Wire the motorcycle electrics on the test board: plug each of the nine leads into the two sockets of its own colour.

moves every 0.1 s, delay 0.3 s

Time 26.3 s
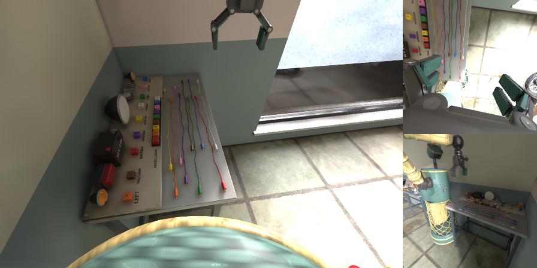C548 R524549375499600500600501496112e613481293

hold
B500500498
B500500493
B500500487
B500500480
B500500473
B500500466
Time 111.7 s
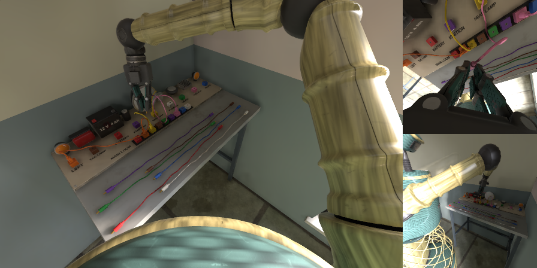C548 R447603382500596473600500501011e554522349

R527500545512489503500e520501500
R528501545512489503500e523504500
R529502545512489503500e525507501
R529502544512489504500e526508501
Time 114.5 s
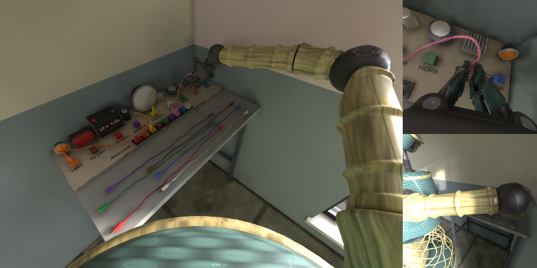C548 R494628461459581541567497574011e600558353

hold
hold
hold
R500504499499500499500
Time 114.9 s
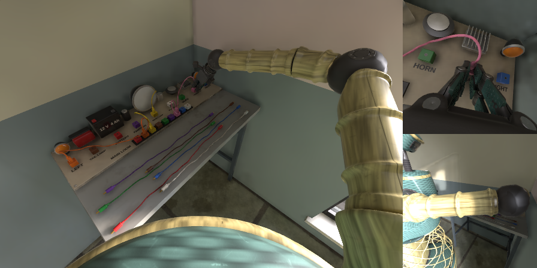C548 R494632461459581542567496574011e600559353

R500508499
R500510500499500498500
R500510500498500498500
hold
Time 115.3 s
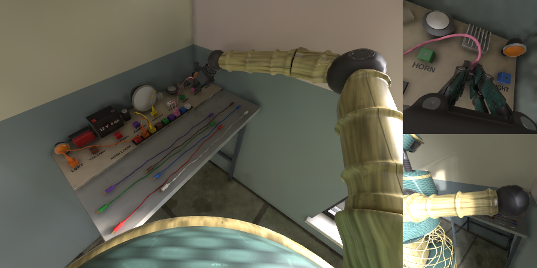C548 R494633461459581541567496574011e600559353

hold
R500504500499500499500
R500500500500500500500
R500499500
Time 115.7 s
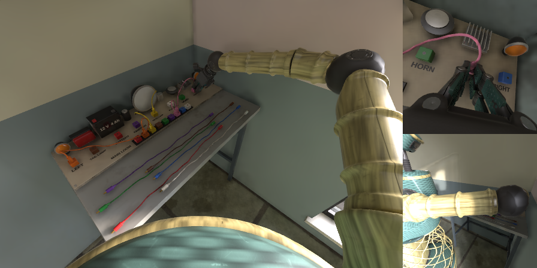C548 R494634461459581541567496574011e599560354

R500499500500500500500
hold
hold
hold
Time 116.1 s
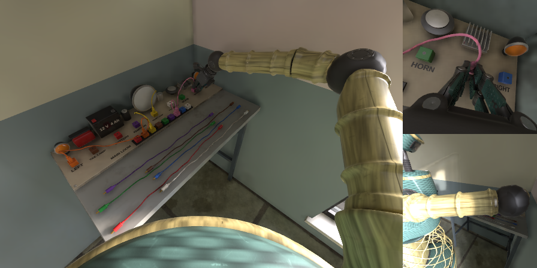C548 R495634461459581541567496574011e600559353

hold
R500498500
hold
hold
R500498500500500500512
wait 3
R502497498
